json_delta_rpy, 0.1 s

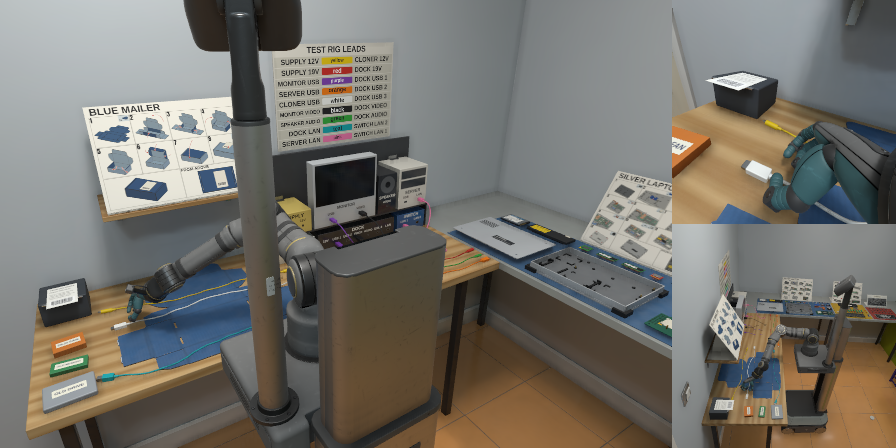R 563 336 24, 3 57 -82, 100 -5 0, 14, tips 14 20 91, 14 58 92, 6 36 62. Base. Camera -622 371 753, 78 -48 -40, -53 -85 -1

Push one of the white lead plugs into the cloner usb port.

{"arm": {"position": {"x": -0.1, "y": 2.5, "z": -1.8}}}
